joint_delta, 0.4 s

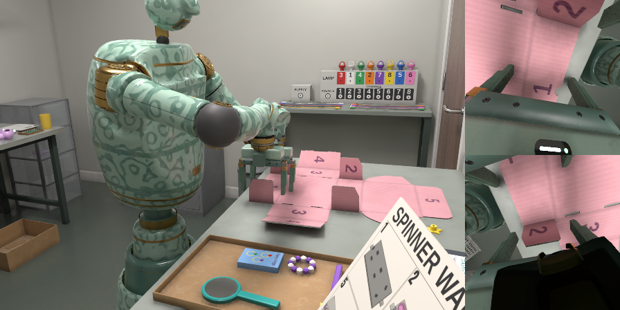R joints 86 23 -96 114 108 -102 36, 375 -53 47, 0 0 -100, 100 -3 0, 105. L joints 41 19 -51 116 100 -136 27, 377 49 17, -1 -21 -98, -100 2 1, 109. Torso joints 321. Base. Camera 634 -1063 451, -31 91 -28, 95 31 -4

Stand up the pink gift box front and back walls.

R507495512454518497459500 L494497504479502506487501 B500500500
